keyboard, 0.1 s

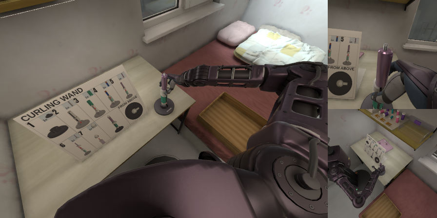R 1 427 362, -54 82 -19, -39 -4 92, 43, tips 13 11 105, 20 66 105, 5 67 105, -8 34 51, -18 33 46. Base. Camera 1360, 0 87 50, 100 0 0

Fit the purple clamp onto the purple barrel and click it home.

> k1 q1 x1
